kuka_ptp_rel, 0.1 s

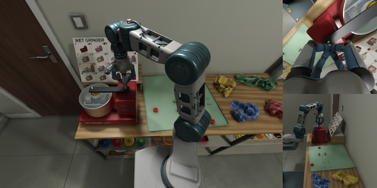R joints 16 -65 15 82 0 83 39, 476 251 306, 0 0 -100, 99 17 0, 6, tips 0 -13 154, 13 0 154, 0 11 154, -12 0 154. Torso joints 591. Base. Camera 15 163 776, 62 0 -79, -1 -100 0

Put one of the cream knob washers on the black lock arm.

PTP_REL {A1 -3.73, A2 2.50, A3 3.13, A4 -4.27, A5 0.06, A6 1.26, A7 -1.24}
GRIP(0.0)
